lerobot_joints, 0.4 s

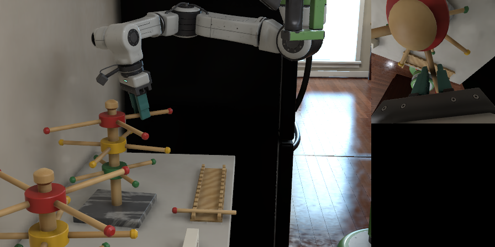R joints 44 97 -95 87 -78 97 22, 802 -8 280, -20 -7 -98, 34 -94 0, 22. Torso joints 452. Base. Camera 1017 1441 671, -22 -93 -28, -97 23 -1
{"j1.pos": 44.4, "j2.pos": 97.1, "j3.pos": -95.1, "j4.pos": 86.7, "j5.pos": -77.9, "j6.pos": 96.9, "j7.pos": 22.2, "grip.pos": 23, "t1.pos": 452.0, "forward.pos": 0.0, "left.pos": 0.0, "turn_left.pos": 0.0}

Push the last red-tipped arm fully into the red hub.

{"j1.pos": 43.7, "j2.pos": 99.0, "j3.pos": -93.8, "j4.pos": 85.4, "j5.pos": -76.3, "j6.pos": 98.7, "j7.pos": 21.3, "grip.pos": 23, "t1.pos": 452.0, "forward.pos": 0.2, "left.pos": 0.1, "turn_left.pos": 0.0}
